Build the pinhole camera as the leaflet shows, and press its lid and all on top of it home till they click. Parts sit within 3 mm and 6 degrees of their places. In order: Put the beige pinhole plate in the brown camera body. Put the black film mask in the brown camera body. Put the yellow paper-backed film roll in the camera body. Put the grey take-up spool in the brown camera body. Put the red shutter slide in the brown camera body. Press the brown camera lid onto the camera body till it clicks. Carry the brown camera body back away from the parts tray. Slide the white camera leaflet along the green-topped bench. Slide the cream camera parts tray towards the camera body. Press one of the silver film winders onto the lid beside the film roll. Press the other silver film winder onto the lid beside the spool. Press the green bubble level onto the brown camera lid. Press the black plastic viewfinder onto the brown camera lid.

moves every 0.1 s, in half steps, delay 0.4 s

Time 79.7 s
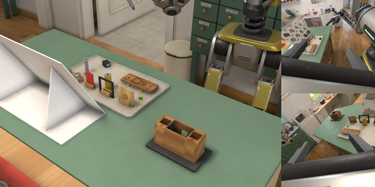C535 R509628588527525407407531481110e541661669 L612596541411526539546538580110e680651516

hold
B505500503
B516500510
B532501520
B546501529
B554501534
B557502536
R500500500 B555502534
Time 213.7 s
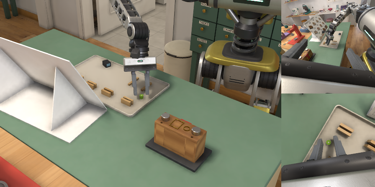C535 R503681505506588452401501489030e476609595 L604596494406526523532538587110e676651480

hold
hold
hold
hold
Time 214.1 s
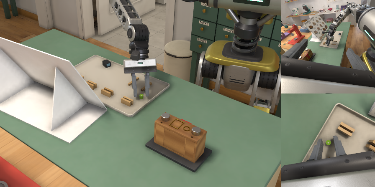C535 R503682505506588452401501489030e476609594 L604596494406526523532538587110e676651480

hold
R500478500
R501456498
R504430493500498500500
R508414481500496500500
R519410460500492500500
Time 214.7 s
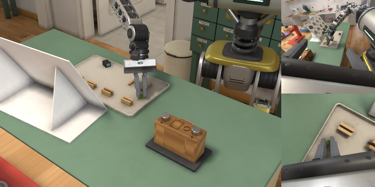C535 R503682505506588452401501489012e476609594 L604596494406526523532538587110e676651480

R530420439500486500500
R537440418500482500500e478478402 Le499500502
R544462406500480500500
R547480400500480500500
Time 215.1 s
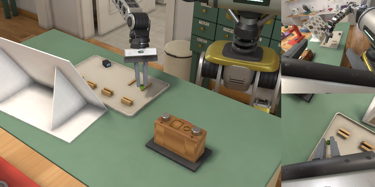C535 R504669503506588452401501488012e477608596 L604596494406526523532538587110e676651480

R548492398498480499500
R549494397498478499500
R549494397498478499500
R549494397497478501500e533486393
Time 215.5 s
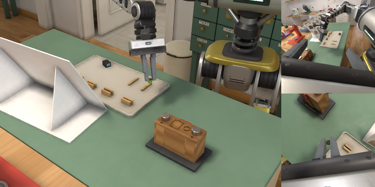C535 R512655487512588454403501476012e473604577 L604596494406526523532538587110e676651481

R548496398497478501500e539494398
R545498404500480500500e544502406
R540506413500482500500e547506416
R531520430498486499500 Le500502500
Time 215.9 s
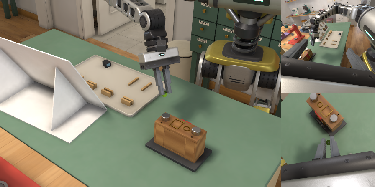C535 R522654465520588456408501461012e476601552 L604596494406526523532538587110e676651481

R520528450497490501500
R510522473
hold
hold
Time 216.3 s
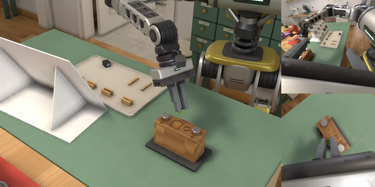C535 R532653445526588460415501447012e486601531 L604596494406526523532538587110e676651480

hold
hold
hold
R500502500
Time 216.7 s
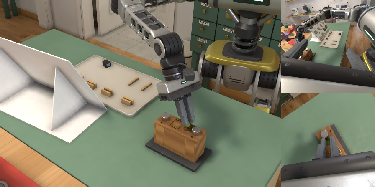C535 R535658438527588460418500443012e490603525 L604596494406526523532538587110e676651481

R500506500
R500508500
R499508502501498498500
R499506502
R500506500500500500500
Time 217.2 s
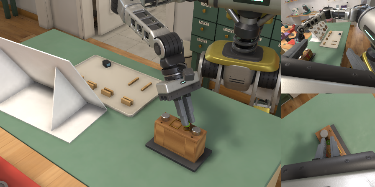C535 R535658438527587460417500444012e490603525 L604596494406526523532538587110e676651481

R501506498
R500506500
hold
hold
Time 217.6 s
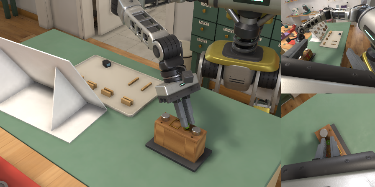C535 R535659438528587461418501443012e490604525 L604596494406526523532538587110e676651481

hold
R500508500
R500514500
R499520502
R499524502
R499526502
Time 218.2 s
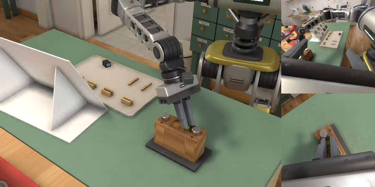C535 R535660438528587460418501443012e490604525 L604596494406526523532538587110e676651481

hold
R499514502
R499504502
R499502502
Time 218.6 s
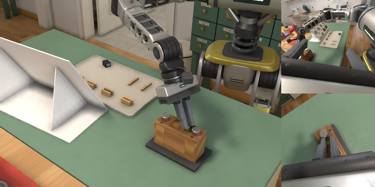C535 R535661438528587459418500443012e489605525 L604596494406526523532538587110e676651481

hold
hold
R499502502500500500512
hold
hold
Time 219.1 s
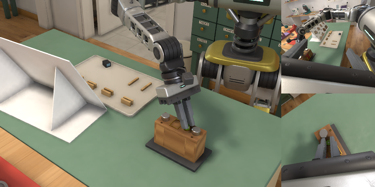C535 R535661438528587460418501443012e490605525 L604596494406526523532538587110e676651481

hold
hold
hold
hold
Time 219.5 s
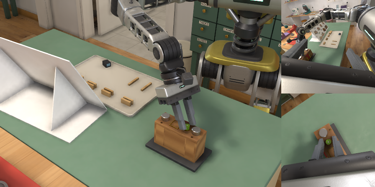C535 R535661438528587460418501443024e490605525 L604596494406526523532538587110e676651481

R496472503500502500500
R494448508500508500500
R484454525500520500500
R476478541502532501500
R467494548502538501500
R468502551500540500516
R468508551500540500500
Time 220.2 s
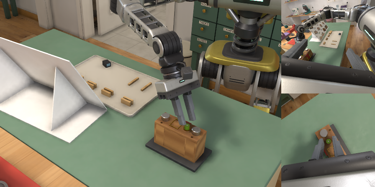C535 R534655439527587459416500445024e489602526 L604596494406526523532538587110e676651481

R468508551503540499500
R466508550503540499500
R468508551500540500500
R467508553500540500500
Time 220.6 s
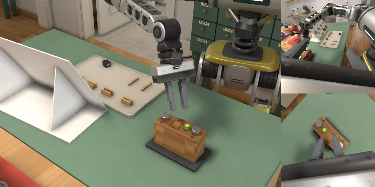C535 R528653448515587454405500469024e483598535 L604596494406526523532538587110e676651481

R467508553502540501500
R467508553502540501500
R467508553502540501500
R467508553502540501500
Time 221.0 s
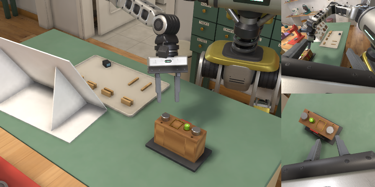C535 R521654459502587452400501498040e479598544 L604596494406526523532538587110e676651481

R469508554500538500500
R469510554500538500500
R468510555502540501500
R468508555502540501500e494500528
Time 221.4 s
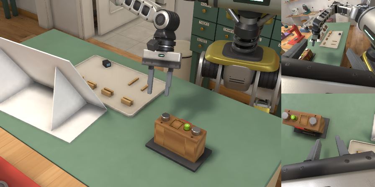C535 R514656471487588454404500527040e476599552 L604596494406526523532538587110e676651481

R468508555502540501500e493498530
R471508555500540500500
R470510556500540500500
R468508555503540499500
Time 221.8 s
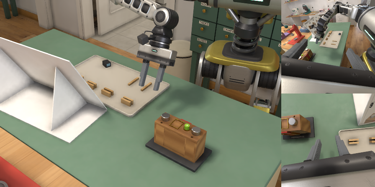C535 R507658482475588459415500553040e474601559 L604596494406526523532538587110e676651481

R470506556503538499500
R471506555502538501500
R470508556500540500500
R470508556500540500500
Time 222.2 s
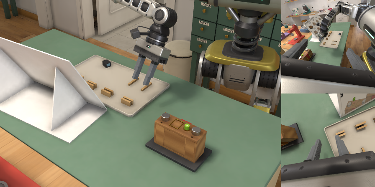C535 R501659494464588468435501576040e473601565 L604596494406526523532538587110e676651482

R471508557502540501500
R472508556502540501500
R472508556500540500500
R473508558500538500500
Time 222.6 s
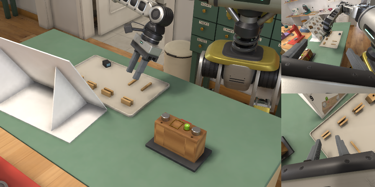C535 R494661506457588480459500591040e473603572 L604596494406526523532538587110e676651481

R473506558502538501500
R471506557502540501500
R472508556500540500500
R474508557500540500500
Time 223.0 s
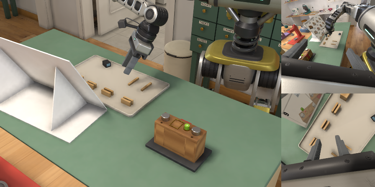C535 R488662518453588494488500599040e473605580 L604596494406526523532538587110e676651481

R474506557500540500500e513512543
R474506557502540501500e517512545
R474508557502538501500e516510543
R474508557500538500500e518508542
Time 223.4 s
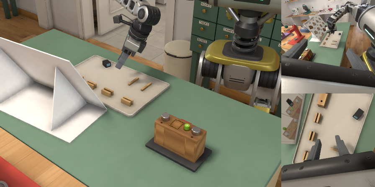C535 R482664530453588508517500599040e475606589 L604596494406526523532538587110e676651481

R475508555500540500500e518510542
R477508556500540500500
R477508556502538501500
R476510553502536501500
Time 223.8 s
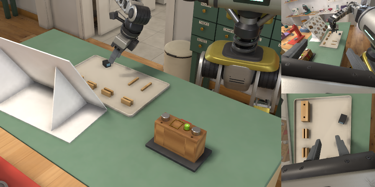C535 R477666542457588522544500590040e478608599 L604596494406526523532538587110e676651481

R479516548500534500500
R484526539500530500500
R488532530500522500500
R493522517500512500500
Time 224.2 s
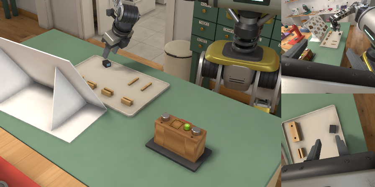C535 R471667554465588533568500573040e482610607 L604596494406526523532538587110e676651481

hold
hold
hold
hold
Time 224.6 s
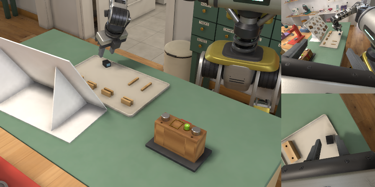C535 R468672563473588540582500557040e485611612 L604596494406526523532538587110e676651481

R500514500
R500526500
R500528500
R501524498
R500522500500502500500
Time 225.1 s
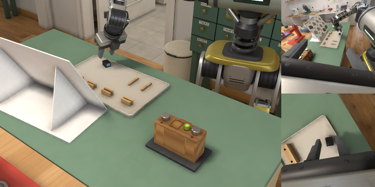C535 R467673564474588540583500555040e485610612 L604596494406526523532538587110e676651481

R500520500
R500512500
hold
hold
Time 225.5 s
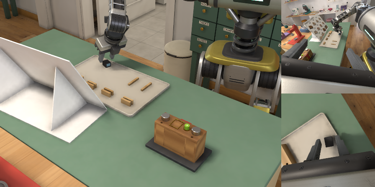C535 R468679564474588540583499555040e484610611 L604596494406526523532538587110e676651481

R500498500500500500460
hold
R500500500
hold
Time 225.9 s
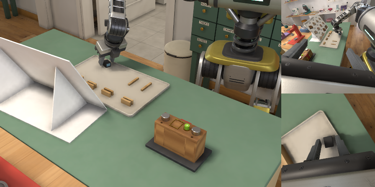C535 R467681564474588540584499554040e483610610 L604596494406526523532538587110e676651481

hold
hold
R500480500e507508513
R501456498500498500500
R502432492500496500500
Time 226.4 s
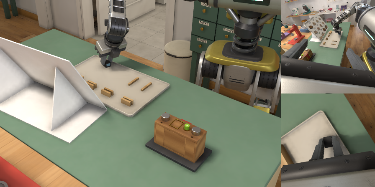C535 R467681564474588540584499554023e483610610 L604596494406526523532538587110e676651481

R506414485500494500500
R514410465500484500500
R524418447502474501500
R532442428502468501500
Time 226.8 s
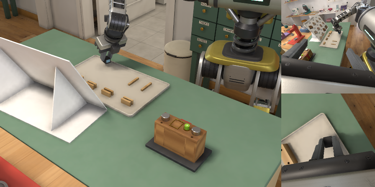C535 R468675563474588540583500555023e484611612 L604596494406526523532538587110e676651481

R537466418501464498500
R539484414501462498500
R539494414500460500500
R539498414498460499500
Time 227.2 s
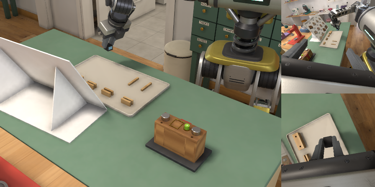C535 R471657555468588536575500566023e483610609 L604596494406526523532538587110e676651481

R539498414498462499500
R539498414498462499500
R539498414500460500500
R539498414500460500500
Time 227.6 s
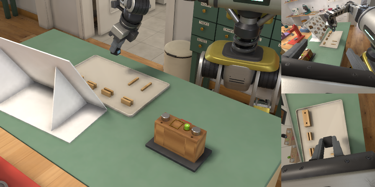C535 R480654537459588526553499585023e476606592 L604596494406526523532538587110e676651481

R542498414498462499500
R542496414498462499500
R541496415500460500500e512486427
R541496415500460500500e518482428
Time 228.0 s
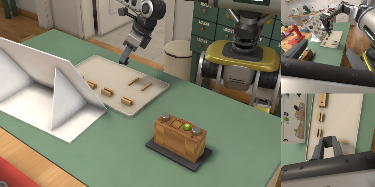C535 R488654518454588513527499596023e473603573 L604596494406526523532538587110e676651481

R542496414498462499500
R542498414498462499500
R544498414498462499500
R544498414498460499500
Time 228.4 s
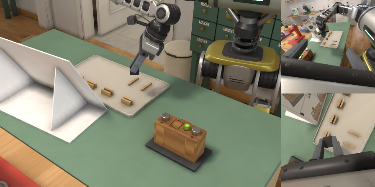C535 R497653500452588500498499600023e475601556 L604596494406526523532538587110e676651481

R544496414498460499500
R544496414500460500500
R544496414500462500500
R543498416498462499500
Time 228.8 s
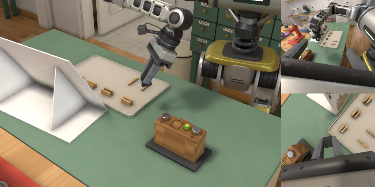C535 R506652482455588487470499596023e480599542 L604596494406526523532538587110e676651481

R544498419498462499500
R542502422498462499500
R540508426498466499500
R532520440498472499500
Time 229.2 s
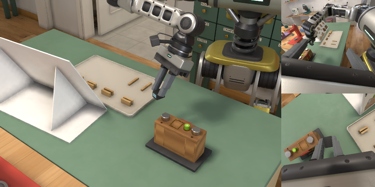C535 R516652463460588475445499583023e486599530 L604596494406526523532538587110e676651481

R523528458498480499500
R510522478
R502510492500496500500
hold
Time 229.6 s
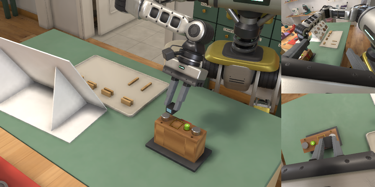C535 R525653447469588465425500566023e493600521 L604596494406526523532538587110e676651481

R499500502500500500500
hold
R502502501
R502506501
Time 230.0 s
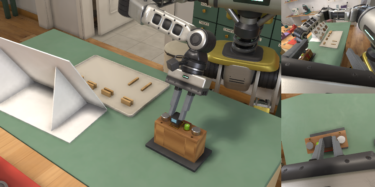C535 R527656443471588463420500560023e496602518 L604596494406526523532538587110e676651481

R502508501
R500508500
R500508500
R502508501
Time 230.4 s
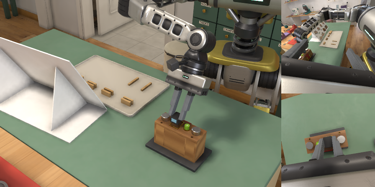C535 R527657443471588462420500561023e496602518 L604596494406526523532538587110e676651481

R502508501
R500506500
R499504502
R499504502500500500500
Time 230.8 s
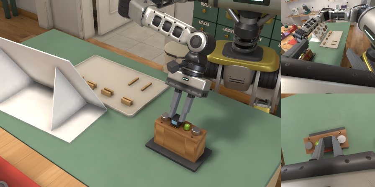C535 R527658443471588462420500561023e496603518 L604596494406526523532538587110e676651481

hold
hold
R499510502
R499516502
R499522502
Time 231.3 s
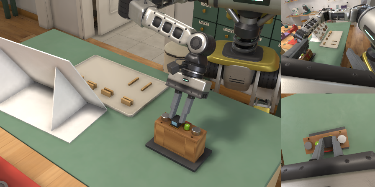C535 R527659443471588462420500561023e496603518 L604596494406526523532538587110e676651481

R499526502
R499528502
hold
R499516502
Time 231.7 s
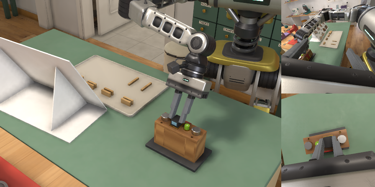C535 R527659443471587461420501561023e496604518 L604596494406526523532538587110e676651481

R501508503
R501504503
hold
hold
R500500500500500500500
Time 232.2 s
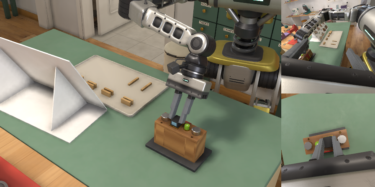C535 R527659443471587461420500561023e496604518 L604596494406526523532538587110e676651481

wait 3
R500500500500500500510
R500500500500500500505
hold
hold
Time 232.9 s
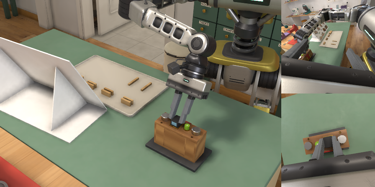C535 R527659443470588462420500561023e496604518 L604596494406526523532538587110e676651481

hold
hold
R499476502501500498500
R500452504
R503434515
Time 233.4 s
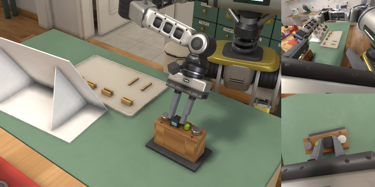C535 R527659443470588462420500561028e496604518 L604596494406526523532538587110e676651481

R506432531
R508430552
R509432568500500500540
R508442566500500500540
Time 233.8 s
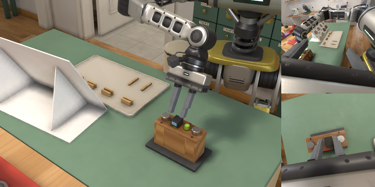C535 R527653444471588462421500561028e496601519 L604596494406526523532538587110e676651481

R507456551502502501540
R505476528502500501540
R502492510500500500540
R499500502501500498513
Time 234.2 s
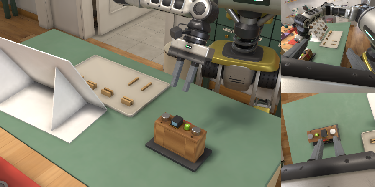C535 R529638456471588461420501560042e492595524 L604596494406526523532538587110e676651481

hold
hold
hold
hold
